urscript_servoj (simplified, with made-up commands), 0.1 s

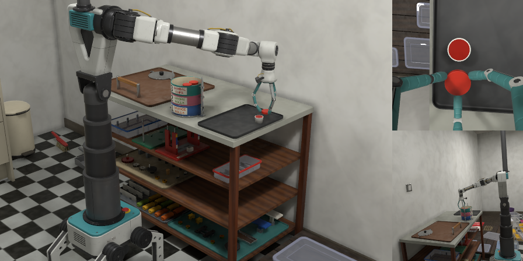R joints 75 49 -92 68 85 -73 -40, 649 -452 48, 1 0 -100, 49 87 0, 41, tips 0 -27 199, 24 13 199, -22 13 199. Torso joints 428. Base. Camera -1441 -1841 995, 69 61 -39, 66 -75 0
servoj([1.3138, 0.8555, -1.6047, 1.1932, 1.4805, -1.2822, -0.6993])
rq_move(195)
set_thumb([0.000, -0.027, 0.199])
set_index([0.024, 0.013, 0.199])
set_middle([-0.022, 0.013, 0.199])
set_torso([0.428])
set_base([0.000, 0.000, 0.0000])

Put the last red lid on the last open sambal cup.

servoj([1.3254, 0.9391, -1.5990, 1.3436, 1.4666, -1.3070, -0.6332])
rq_move(217)
set_thumb([0.000, -0.020, 0.197])
set_index([0.015, 0.008, 0.197])
set_middle([-0.013, 0.008, 0.197])
set_base([0.000, 0.000, 0.0002])
